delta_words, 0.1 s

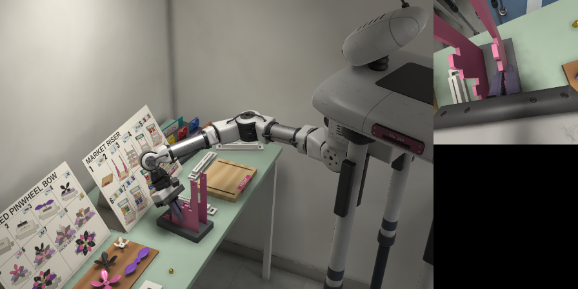R -120 1266 1519, 48 82 -31, -55 0 -84, 6. Base. Camera 2113, 0 54 84, 100 0 0

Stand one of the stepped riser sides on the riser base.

R up 15 tipaway 0 close 6 B500500500
